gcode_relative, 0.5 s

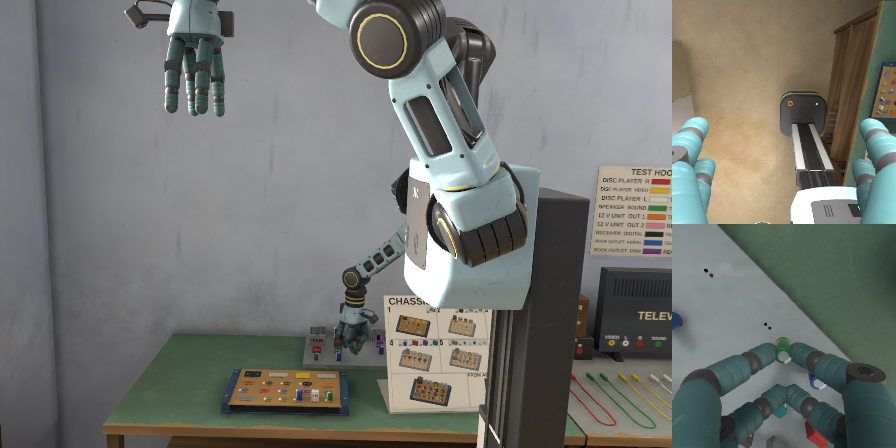R 173 -640 56, 3 -4 -100, 72 69 0, 7, tips 19 -12 130, 19 11 130, -19 7 128, -19 -4 128. L 460 180 730, 0 0 -100, 0 -100 0, 112, tips 19 66 131, 19 -66 131, -19 -66 131, -19 66 131. Base. Camera 296 959 702, -4 -99 -17, -100 3 3

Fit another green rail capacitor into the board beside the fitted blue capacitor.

T1 G91 G1 X95.5 Y54.9 Z16.2 A0.0 B0.0 C0.0 S0.0
T2 G91 G1 X0.3 Y0.1 Z-0.2
